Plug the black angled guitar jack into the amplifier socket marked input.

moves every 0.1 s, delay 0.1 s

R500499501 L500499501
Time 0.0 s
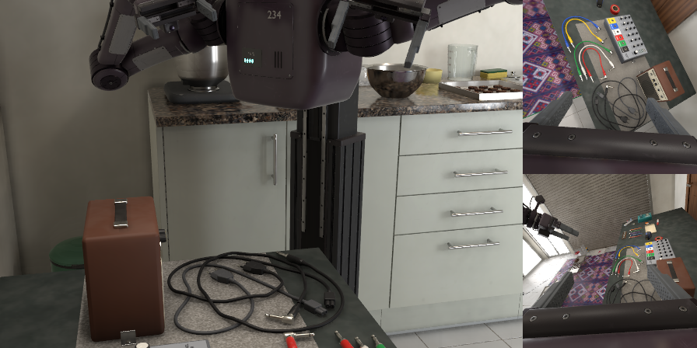C515 R462511548547527416412525459110e399543651 L538519490466580452407477528110e622488562

L498506497
L495517491499500499492
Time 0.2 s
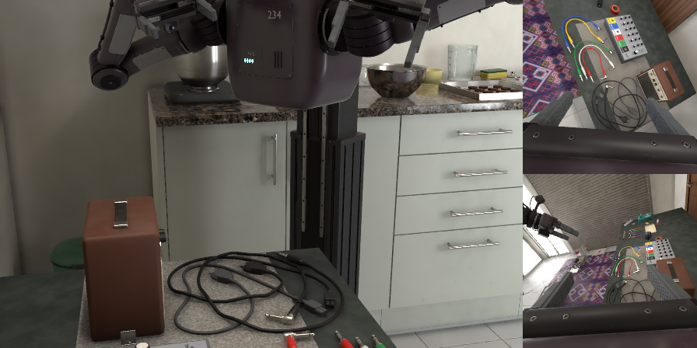C515 R461510548547527416412525459110e399543651 L538519490466580452407477528110e622488562

L492529484499501497500
L489539479499501496484
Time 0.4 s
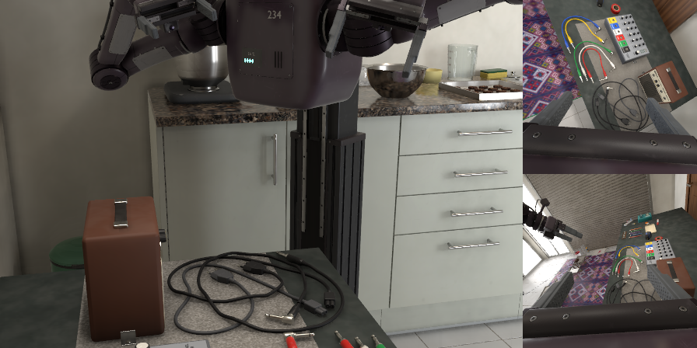C515 R462510548547527416412525459110e399543651 L537524487467581451407478528105e621488560

R500500501 L488545475498500496500
L488546474498500497491
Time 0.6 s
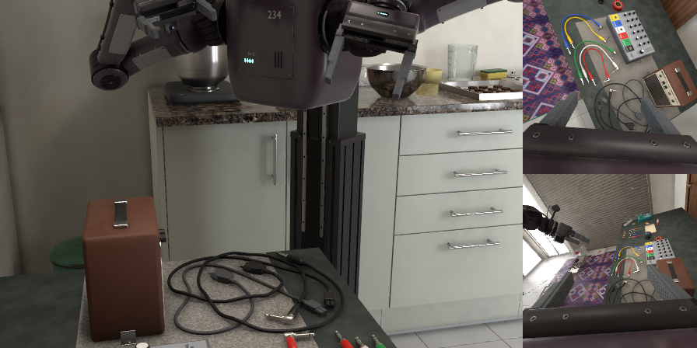C515 R461510548547527416412525459110e399543651 L534534482469582451406481529094e620487554

L487546476498501497500
L487545479497501496492
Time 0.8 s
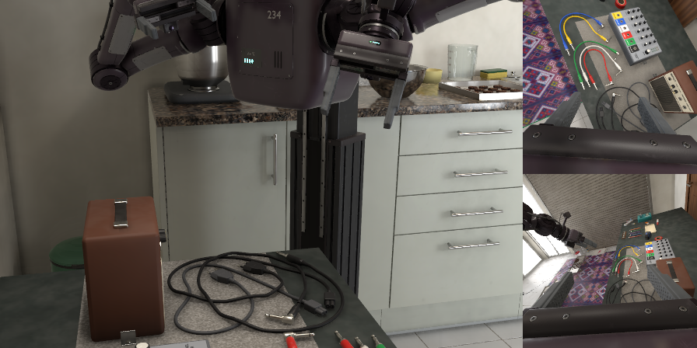C515 R461511548547527416412525459110e399543651 L531544476471582451406484529085e618487546

L487544484497500496500
L487544492498500496492
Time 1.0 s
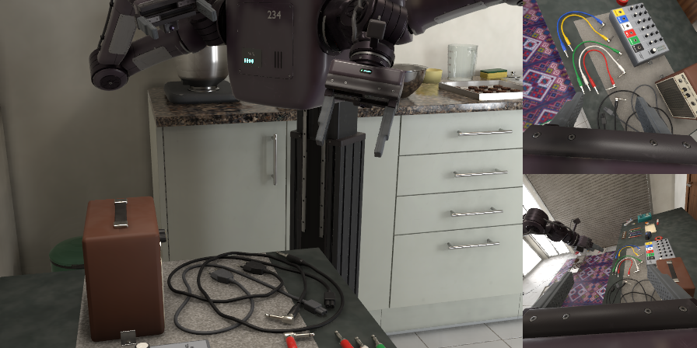C515 R461511548547527416412525459110e399543651 L528554471473582449405487530077e615489538

L487543501498501497500
L487543509498501497492
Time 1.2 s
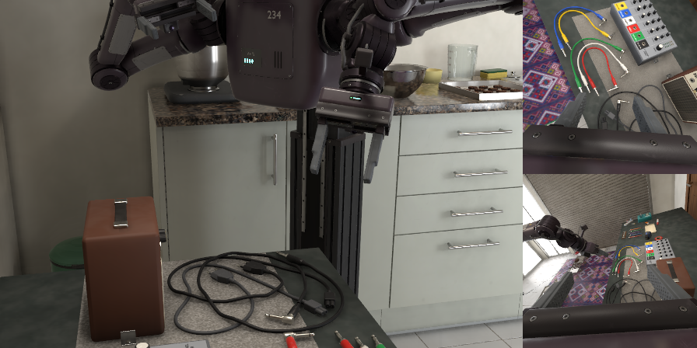C515 R461511548547527416412525459110e399543651 L525564470475582449405490530069e612493530

L486541518498500496500
L485541527498500496491
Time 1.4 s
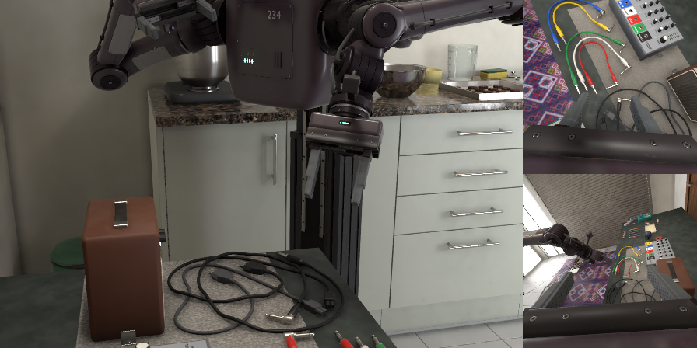C515 R462511548547527416412525459110e399543651 L522574472477582448405493531061e610497525

L485540530498501497500
L486541529499501497492
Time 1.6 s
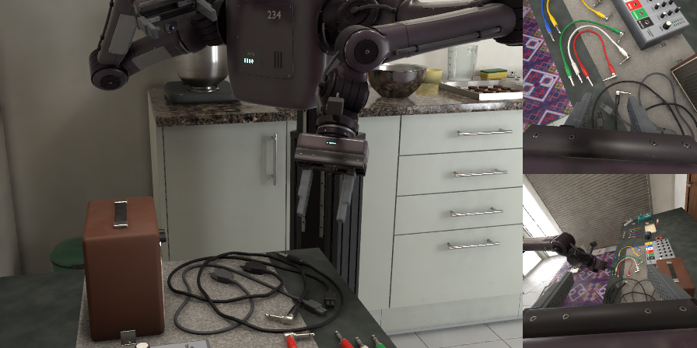C515 R461511548547527416412525459110e399543651 L519583478479582447405496531052e607505519

L487541519499500497500
L488542504499500498492
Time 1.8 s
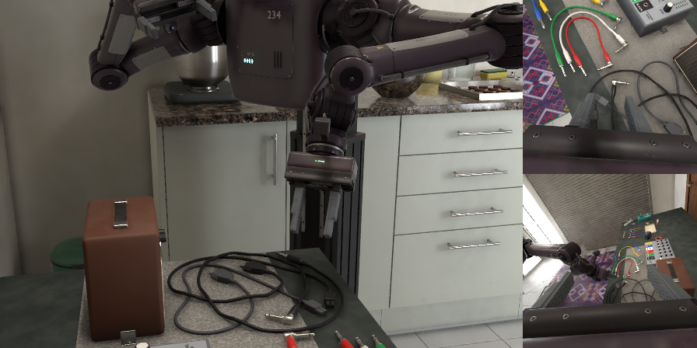C515 R461511548547527416412525459110e399543651 L516592484481582446405498532044e603514515

L490539492
L493532486
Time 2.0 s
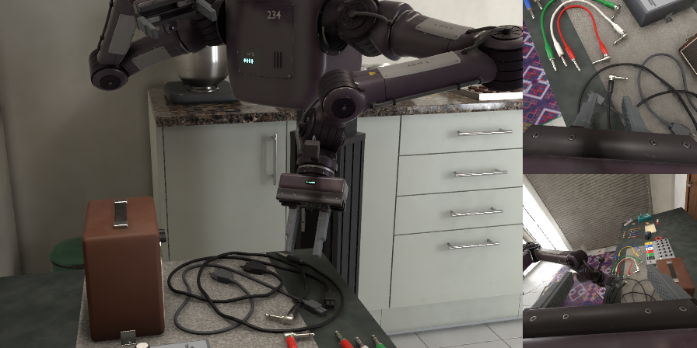C515 R461511548547527416412525459110e399543651 L513602483482582446405500532036e600523513

L496522486
R501499502 L497514490
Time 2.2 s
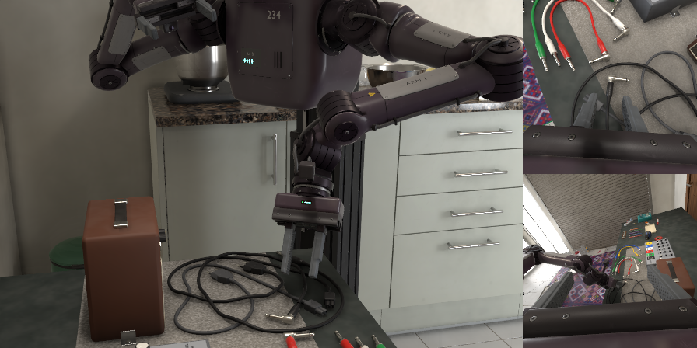C515 R461511548547527416412525459110e399543651 L512609480482582446405500532036e599527513

L498507494
hold
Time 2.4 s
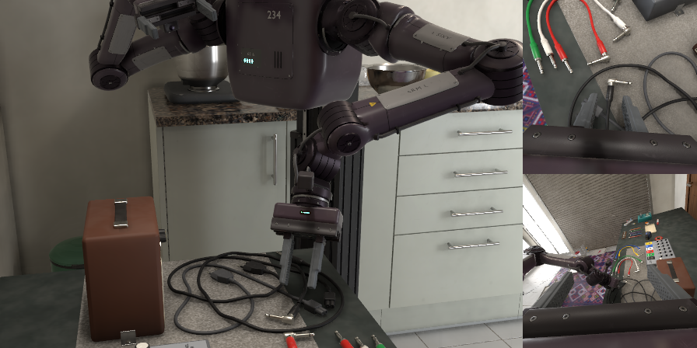C515 R462510548547527416412525459110e399543651 L511611478482582446405500532036e599528513

hold
hold
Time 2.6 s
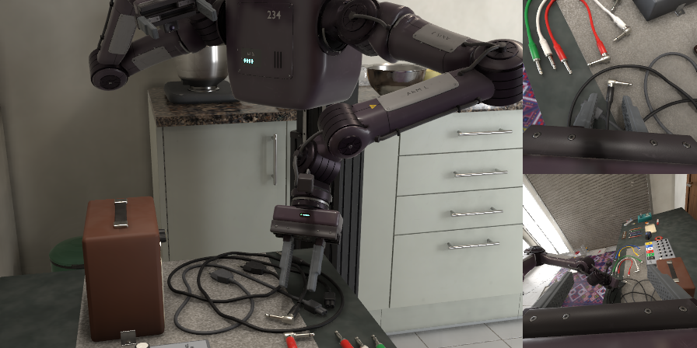C515 R462510548547527416412525459110e399543651 L511612477482582446405500532036e598529513

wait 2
L500498502
hold
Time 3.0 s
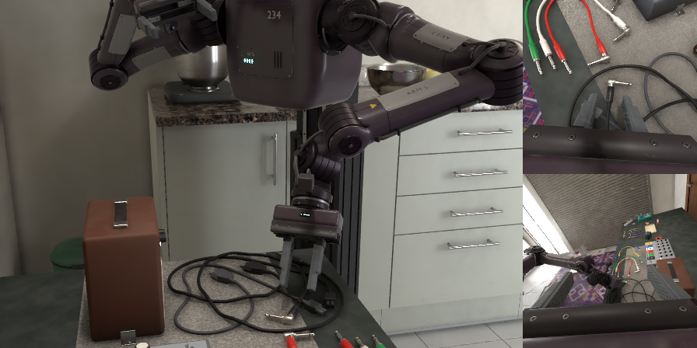C515 R462510548547527416412525459110e399543651 L511612477482582446405500532036e599528513

hold
L500501500500501500489
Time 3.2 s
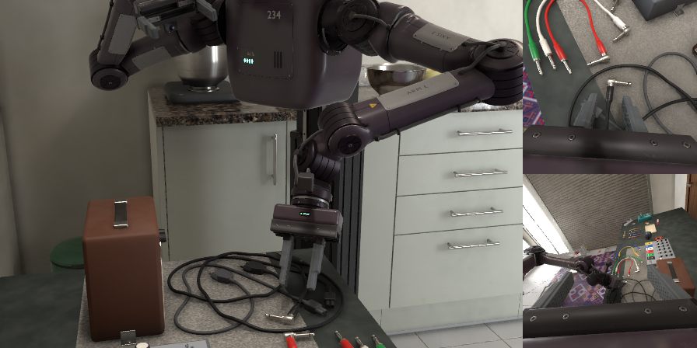C515 R462510548547527416412525459110e399543651 L511611478482582446405500532036e599528513

L497507495500503500500
L495513489499505500500
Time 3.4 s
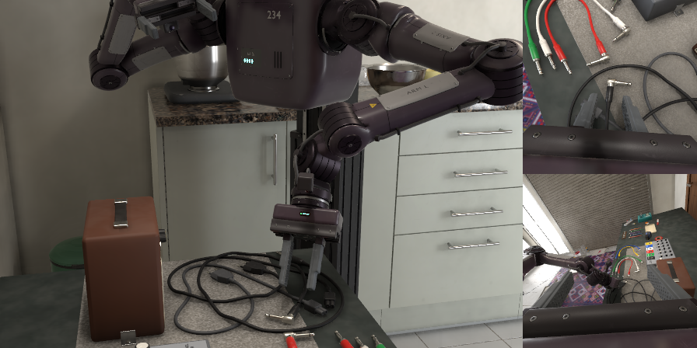C515 R462510548547527416412525459110e399543651 L511612478481582446405500533036e599528513

L495515488499504500500
L496513491500502500500
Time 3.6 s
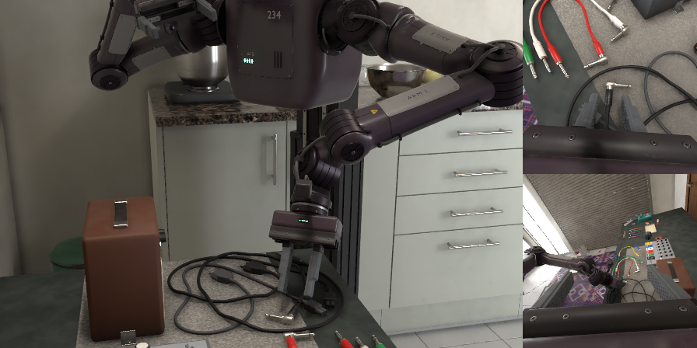C515 R462510548547527416412525459110e399543651 L510615475480582446407500536026e598529513

L497510494
L498506497
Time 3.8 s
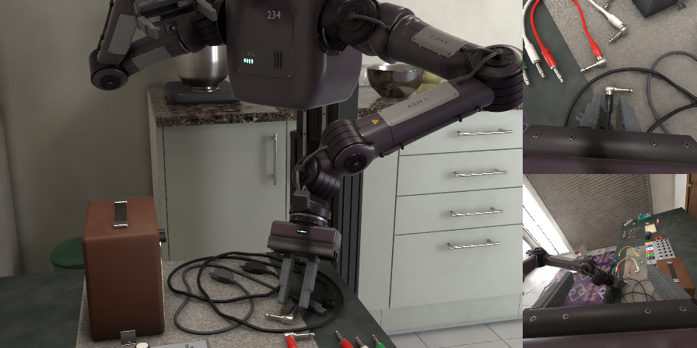C515 R462510548547527416412525459110e399543651 L509618473479582447407501537025e597531513

L499504499
L500502500
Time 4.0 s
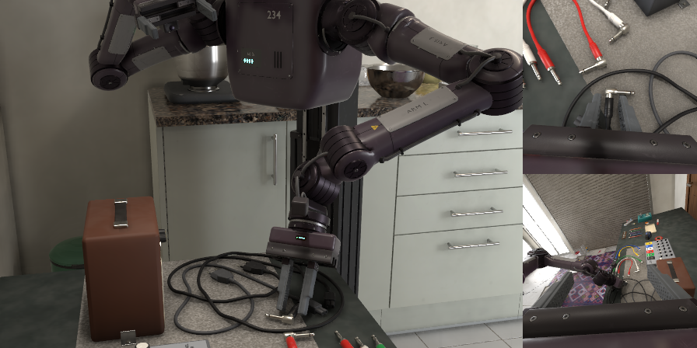C515 R462510548547527416412525459110e399543651 L508620472479582447407500537025e597533513

L500500500
hold
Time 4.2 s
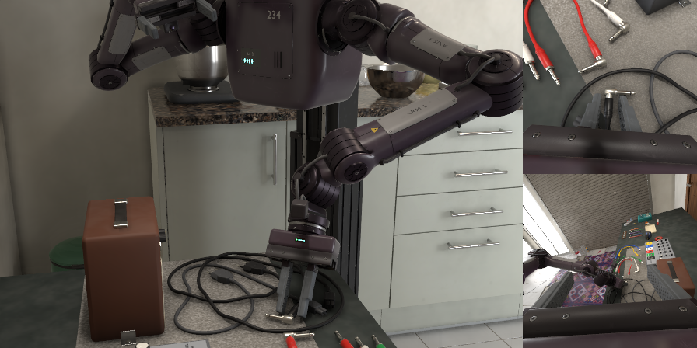C515 R462510548547527416412525459110e399543651 L508620471479582447407500537025e597533513

L500499500
hold
L500499501500500500475
hold
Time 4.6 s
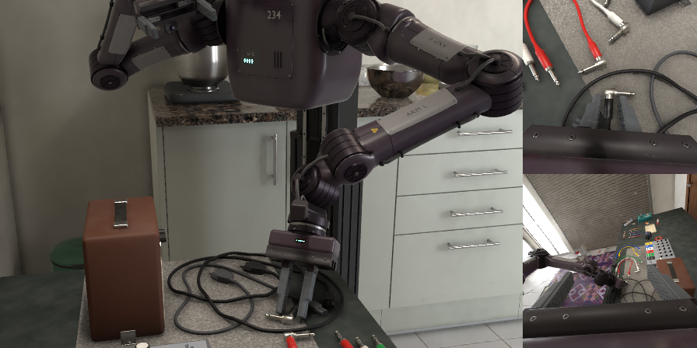C515 R462510548547527416412525459110e399543651 L508620471479582447407500537025e597533513

hold
hold
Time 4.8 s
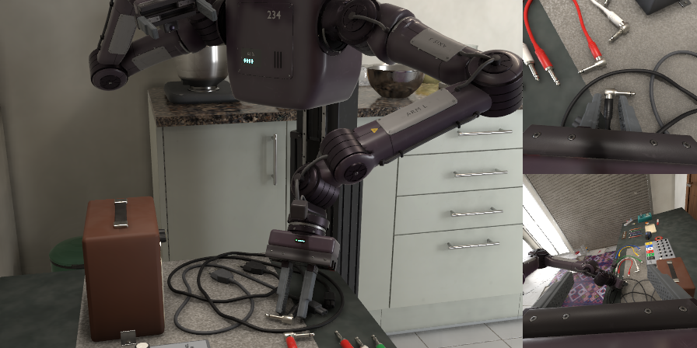C515 R462510548547527416412525459110e399543651 L508620471479582447407500537024e597533513

hold
hold
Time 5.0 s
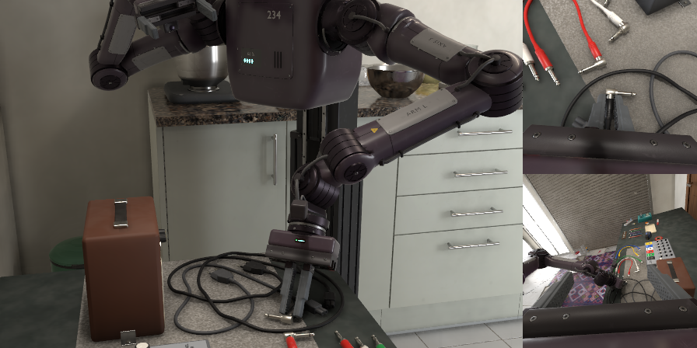C515 R462510548547527416412525459110e399543651 L508620471479582447407500537012e597533513

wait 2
L500486501
L499472501
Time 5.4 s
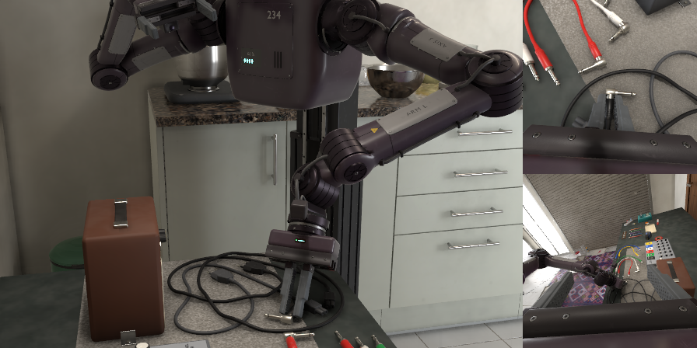C515 R462510548547527416412525459110e399543651 L508620471479582447407500537012e597533513

L495462502502496500500
L490461503504493500500e484507490
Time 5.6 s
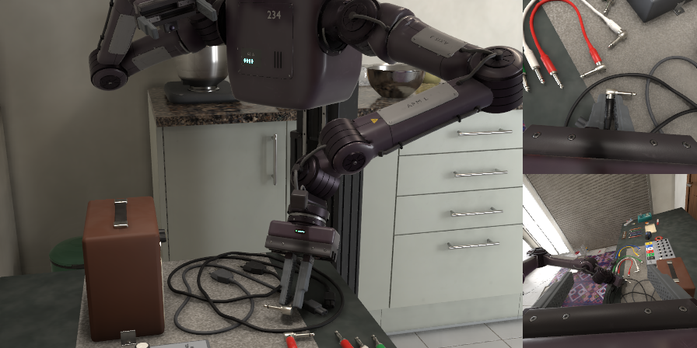C515 R462510548547527416412525459110e399543651 L508614471479582447407500538012e597531512

L490471501504492499500e478513488
L490484501504493499500e476514489
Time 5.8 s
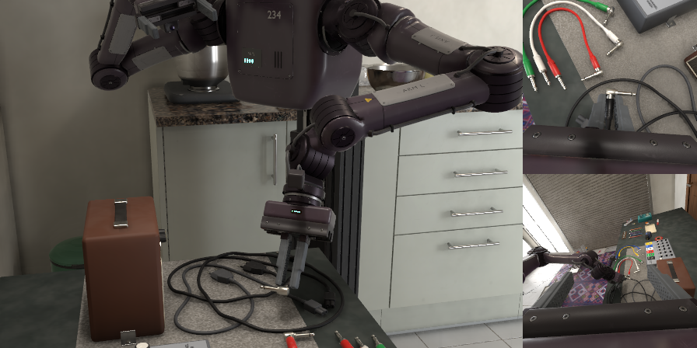C515 R462510548547527416412525459110e399543651 L506606472481583448406499533012e595531510

L490492502504493499500e476514489
L491493502504494499500e476510490
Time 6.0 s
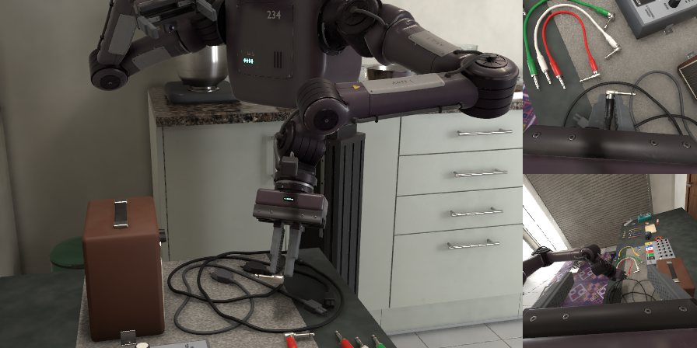C515 R461510548547527416412525459110e399543651 L503602472484585450404498528012e590534508

L491492503504494500500e476507491
L489491504504494500500e476496487
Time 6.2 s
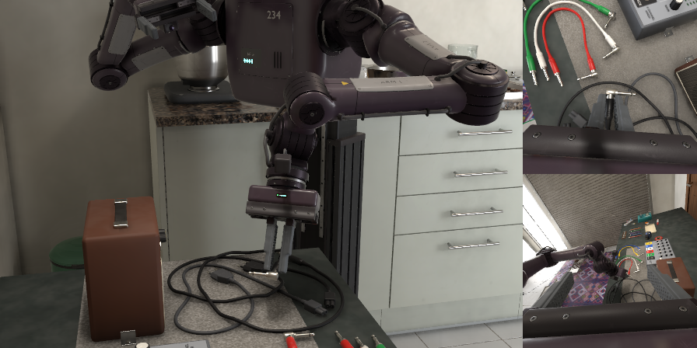C515 R461511548547527416412525459110e399543651 L501601472487587452403498523012e585536506

L489491503504494500500e476480483
L489491503504493499500e475469481
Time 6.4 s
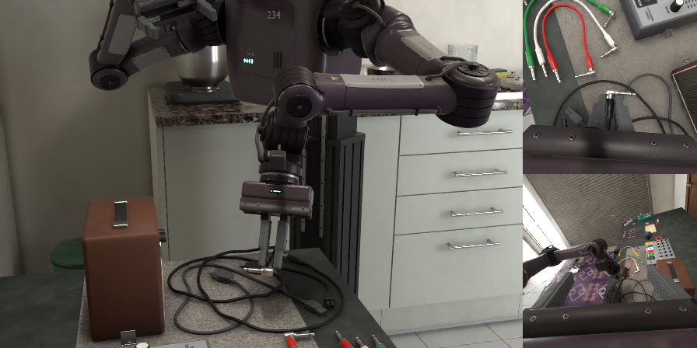C515 R462510548547527416412525459110e399543651 L499599473489588454402497519012e581536503

L490491503505492499500e474465483
L489489502505492499500e473466486
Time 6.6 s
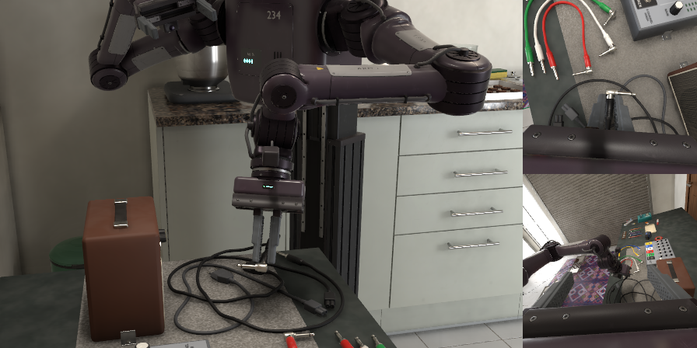C515 R462510548547527416412525459110e399543651 L497598473491590456401497514012e575529499

L488489502505492499500e474471489
L488489502505491500500e474476493
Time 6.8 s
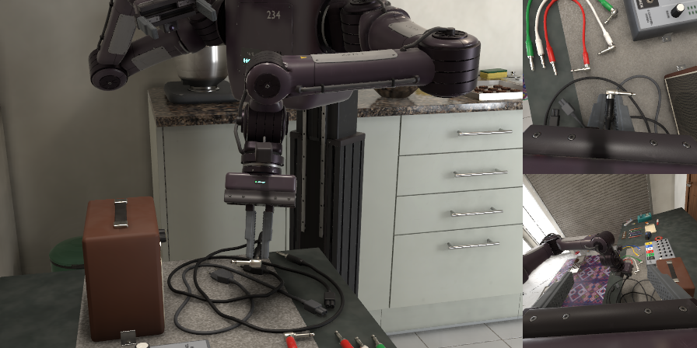C515 R461511548547527416412525459110e399543651 L494596473495591459400497507012e570521496

L487489503505491500500e474476494
L479486504507488499500e462471496
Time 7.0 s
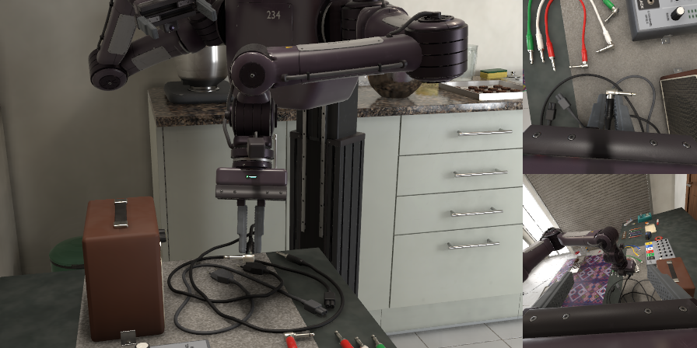C515 R461510548547527416412525459110e399542651 L491594474497593463400497500012e565516495

L468481503509484499500e447465499
L463483501508487499500e448469503
